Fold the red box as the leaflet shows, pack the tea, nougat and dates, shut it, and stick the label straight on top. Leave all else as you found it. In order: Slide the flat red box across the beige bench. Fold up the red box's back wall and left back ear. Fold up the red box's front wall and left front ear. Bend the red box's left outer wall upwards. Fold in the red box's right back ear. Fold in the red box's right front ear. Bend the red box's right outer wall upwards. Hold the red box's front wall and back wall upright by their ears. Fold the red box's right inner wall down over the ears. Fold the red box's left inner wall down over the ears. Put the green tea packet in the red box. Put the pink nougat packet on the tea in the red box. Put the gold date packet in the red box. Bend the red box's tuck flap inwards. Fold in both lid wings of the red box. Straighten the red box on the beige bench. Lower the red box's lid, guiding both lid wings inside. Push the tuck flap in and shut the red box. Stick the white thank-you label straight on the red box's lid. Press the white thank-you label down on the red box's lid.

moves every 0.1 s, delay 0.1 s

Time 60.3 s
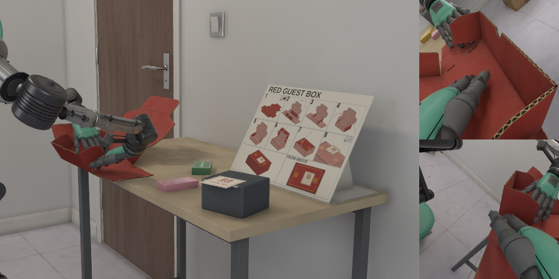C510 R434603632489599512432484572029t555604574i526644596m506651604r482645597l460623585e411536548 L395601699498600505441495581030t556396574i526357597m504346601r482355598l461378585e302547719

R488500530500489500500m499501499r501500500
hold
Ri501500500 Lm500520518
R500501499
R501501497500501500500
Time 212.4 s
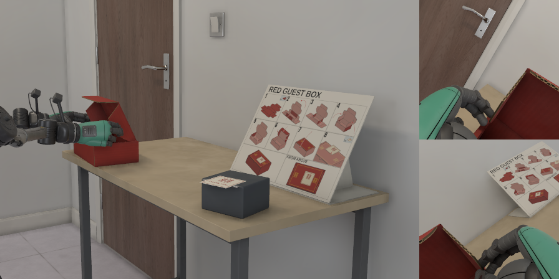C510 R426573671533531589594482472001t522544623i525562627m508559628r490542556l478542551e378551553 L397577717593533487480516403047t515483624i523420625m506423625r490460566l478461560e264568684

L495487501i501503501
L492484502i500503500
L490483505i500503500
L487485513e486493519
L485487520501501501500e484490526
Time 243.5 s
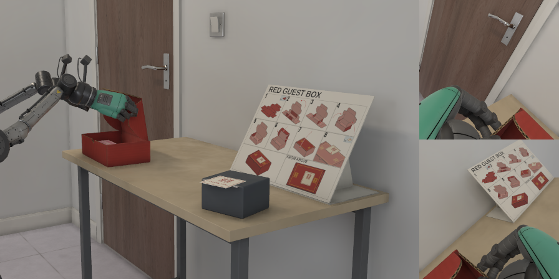C510 R440557675542550576588500452000t516538624i524554627m506552624r490541559l479540553e363567580 L410558721586550512514500401001t516460625i525443627m506446624r490460560l479460554e293569695

R495500509500505500500e504500510 L504500495e506498506
R496500506500502500500t499513496r500501499l500501499e504499504 Le502499505
Lr500499498l500499498
hold
Rr500501499
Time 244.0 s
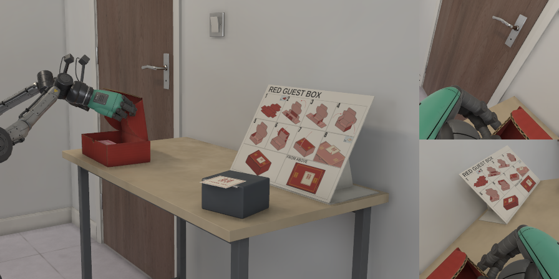C510 R439557677549550572583500444001t517538625i524556627m506552624r490542557l478542551e363568585 L410558721585550515517501401001t517460625i525442627m506446624r490458557l478459551e296568697

L502501497t498487495r499499499
R494503503501499499500 L500503496500503498500e494500507
R490506501502500497500 L497506495501504496500e487500511
R486509499503500496500 L493510493502503496500e482500508
R485513497503498496500 L490513491503503496500
R485519494503492494500t497512495i497485495 L487519490504509495500
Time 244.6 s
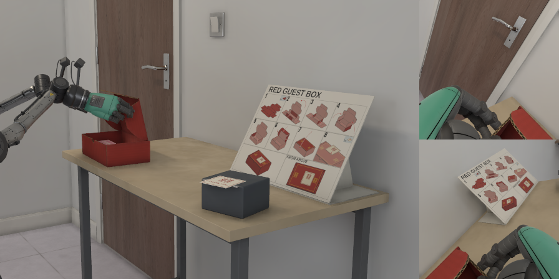C510 R435559675552545572582498442001t517538625i525556627m506553624r490543556l478542551e358568581 L408560720588545515516503401001t516460625i526442627m506446625r490457556l478458551e289568699

R484525491503485493500 L485525490505515494500
R486529492501481492500 L486529491505519495500
R490529494500480493500 L489529493505520496500
R494526497500482494500e506487467 L493526495505518497500t498485495i496515495m500504498e473487523
R495521499500486496500e505490478 L497521495504514498500e483490517
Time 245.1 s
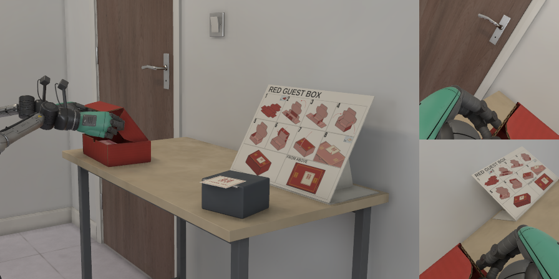C510 R429569670541536584591488461003t516536625i527557628m506551624r490543556l478542551e356565562 L401570717593536499495511401005t516462625i526439627m506446625r490457555l478458551e272565706

R496516501500491497500t499516495i494483494m500499500e502495489 L499515495503510499500e491494510
R496511502500494498500e500498495 L500510495502507499500t500482494i495517495m500504498
R497507503e500499498 L501506495
L502503495
hold
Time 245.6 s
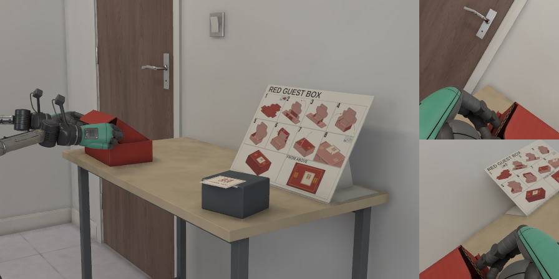C510 R428575669532532589595483472005t515534625i527558628m506551624r490543556l478542551e356562556 L399576716594532489483517403006t516463626i525437628m506447624r490457555l478458551e267562710

hold
L502502497t500487496i498513497m500503499
L502501498t500496499i499505499m500501500
Rt501517495i494482494 Lt500501500i500499500m500499500
L501499499t499501500i499499500m500498500
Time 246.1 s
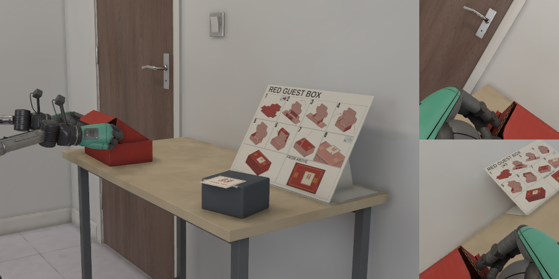C510 R428575669532532589595483472005t515534625i526557628m506551624r490543556l478542551e356562556 L399576716594533489483517403006t518463626i525436629m506447624r490457555l478458551e267562710

L496496499t499502499i499499499m500497500
L491491498t499502499i499498499m500497500
Rt503518494m500499499 L486488498t499505500i499495499m500494501r500501502l500501501
L483488501t499509500i499493498m500488501r500503503
L480491509t499512499i499490497m500484501r500501506l501502505
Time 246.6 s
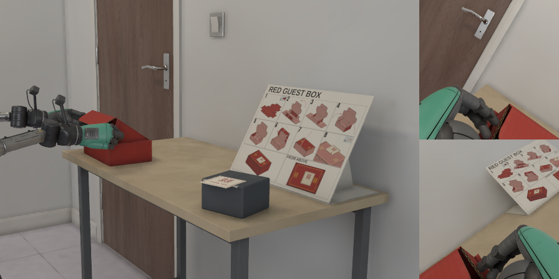C510 R428575670531533589595483473004t515534626i525556627m506550623r490543556l478542551e356562557 L395573715593533488481517403017t516468625i524431628m506441625r490458557l478459551e261559713

L480492517501501501500t499514499i500491498m500482500r500501504l501501504e481481519
L488484516503506510500i500495499m500489500e491471539
R499502501 L498476510506511520500m500496500r500499504l500500502e506461554
L503472505508514525500i500501500r500499504
L503473505508514526500l500500502
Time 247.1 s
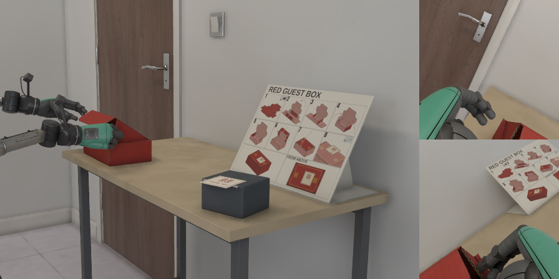C510 R428575670531533589595483473004t516534626i525555627m506550623r490543556l478542551e356562557 L388566721586547482471517406045t515483624i523422625m506422625r490460562l478460556e258548727

L503474504508514527500r500500502
L505474502508514526500r500501501l501500502
L509476495509514525500
L515480487512515524500
L524486473514515520500l500500501
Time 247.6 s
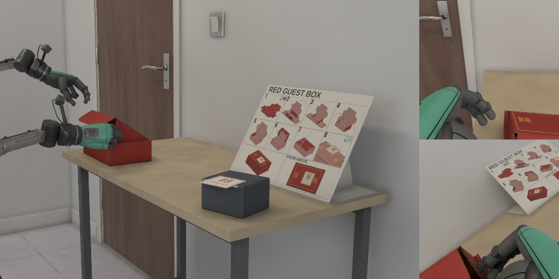C510 R428575670531533589595483473004t516534626i525555627m506550623r490543556l478542551e356562557 L390552721545586475440508420045t515483624i523423625m506423625r490460566l479461559e279533745

L532492460516514516500
L535497454518513513500
L535498453518513511500
L534502455516512510500e564491474
L532506458513510509500e554489473
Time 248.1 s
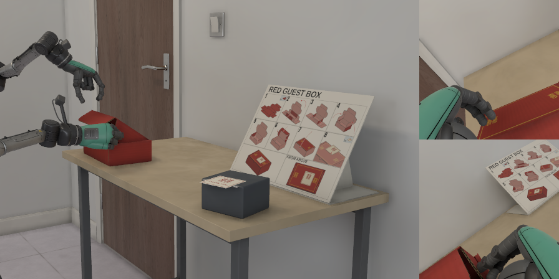C510 R428575670531533589595483473004t516534626i524555627m506550623r490543556l478542551e356562557 L406550700514599496420509441045t515483624i523423625m506423625r490460566l479461560e318534735

L526513468508506505500
L518517479
L509512490500501500500
L503504497
hold
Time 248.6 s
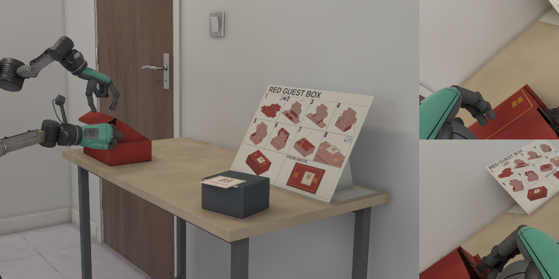C510 R428575670531533589595483473004t516533626i524555627m506550623r490543556l478542551e356562557 L416556688506600505415508448045t515483624i523423625m506423625r490460566l479461560e329533727

hold
Rt501514496i497489496 L496510502502498496500
R500501500t500505499i499496499 L494519502504497492500
R501501499t500499500i500501500m500501500 L495519501
R500500499t500499500i500502501m500502500 L498512500
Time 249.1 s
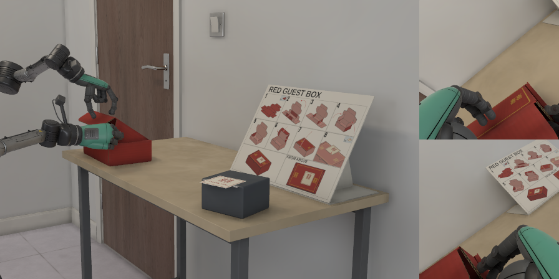C510 R428575670531533589595483474005t516532626i524555627m506550623r490543556l478542551e356562557 L415561689513599509417516447045t515483624i523423625m506423625r490460566l479461560e326535728

R497496496t500499499i500503500m500503500 L500506500
R493492492t500499499i500506501m500503500
R492489487t500496499i499508500m500506501r500499501l500499501 L499501500500500500500
R493489483t499493499i499512499m500513502r500497503l500498504
R500490478t499490499i499512498m500517502r500498506l500499503
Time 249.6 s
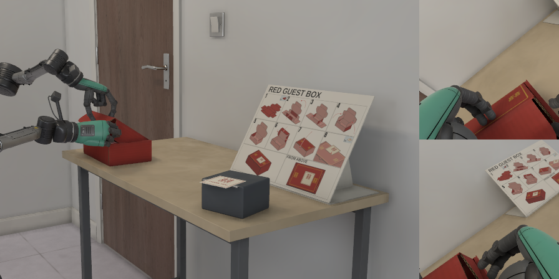C510 R425572664530534589595483474019t516527625i523564627m506558624r490541557l478540553e355559550 L415563689514599509417517446046t515484624i523423625m506422625r490460566l479461560e325537728

R507492475499498500500t499487499i500514498m500519501l501498504e508481474
R516493483492491499500t500485500i500515499m500519501r500500503l501498503e534469472 Lm500502500
R522492495485483497500t500483500i501516499m500519500r500500502l501499503e558455475
R525491502481479497500t500483500i500516500m500518500r500500502 Li501500501
R524491502480478497500i500512500r500500502
